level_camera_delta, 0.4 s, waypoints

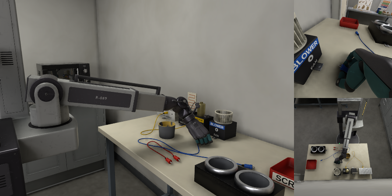R 290 449 1013, 37 88 29, 40 13 -91, 4, tips 17 30 104, 19 64 104, 6 35 83, -9 30 75, -18 31 67. Base. Camera 1297, 0 21 98, 100 1 0

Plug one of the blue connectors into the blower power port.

R500500500500500500506t500498500i499505501m500502505r500501502l500502504 B500500500
